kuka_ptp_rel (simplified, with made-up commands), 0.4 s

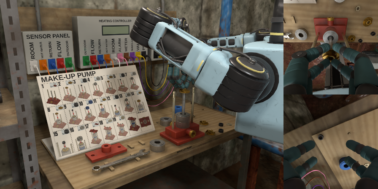R joints 114 63 -122 77 -77 82 46, 518 -445 127, 1 0 -100, -81 59 -1, 53, tips 19 -35 117, 19 35 118, -19 35 118, -19 -35 118. L joints 115 2 -99 80 -56 91 -30, 394 -60 224, -16 4 -99, -25 -97 0, 3, tips 19 11 129, 19 -9 129, -19 -9 129, -19 9 129. Torso joints 647. Base. Camera -110 757 464, 63 -73 -28, -76 -65 0

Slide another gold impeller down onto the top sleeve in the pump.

R: GRIP(53.7)
L: PTP_REL {A1 -2.52, A2 -2.29, A3 -0.45, A4 -5.53, A5 2.20, A6 3.81, A7 -2.51}
L: GRIP(14.3)
L: SET_thumb({thumb_x 0.0, thumb_y 4.9, thumb_z 1.9})
L: SET_index({index_x 0.0, index_y -7.8, index_z 3.2})
L: SET_middle({middle_x 0.0, middle_y -7.4, middle_z 3.2})
L: SET_ring({ring_x 0.0, ring_y 8.1, ring_z 3.2})
